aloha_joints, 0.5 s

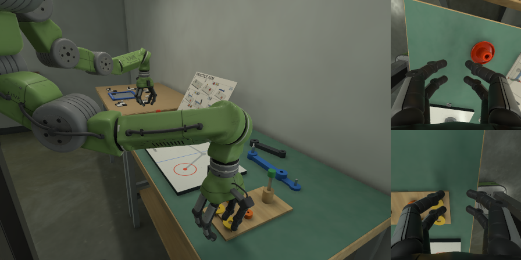R joints 31 -23 67 53 139 121 -72, 413 -397 59, 0 0 -100, -100 0 0, 41, tips 18 -28 147, 18 28 147, -18 28 147, -18 -28 147. L joints 36 26 35 37 138 121 -67, 528 517 114, 0 0 -100, 98 17 0, 34, tips 18 25 147, 18 -25 147, -18 -25 147, -18 25 147. Torso joints 819. Base. Camera 163 -718 461, 45 81 -38, 88 -48 2
[0.620, 0.461, 0.619, 0.637, 2.411, 2.120, -1.175, 0.27, 0.018, 0.025, 0.147, 0.018, -0.025, 0.147, -0.018, -0.025, 0.147, -0.018, 0.025, 0.147, 0.549, -0.395, 1.172, 0.928, 2.428, 2.106, -1.265, 0.32, 0.018, -0.028, 0.147, 0.018, 0.028, 0.147, -0.018, 0.028, 0.147, -0.018, -0.028, 0.147, 0.819, 0.000, 0.000, 0.000]

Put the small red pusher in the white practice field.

[0.618, 0.492, 0.589, 0.619, 2.421, 2.100, -1.161, 0.27, 0.018, 0.025, 0.147, 0.018, -0.025, 0.147, -0.018, -0.025, 0.147, -0.018, 0.025, 0.147, 0.538, -0.377, 1.163, 0.916, 2.423, 2.103, -1.253, 0.33, 0.018, -0.028, 0.147, 0.018, 0.029, 0.147, -0.018, 0.029, 0.147, -0.018, -0.029, 0.147, 0.819, 0.028, 0.013, -0.002]
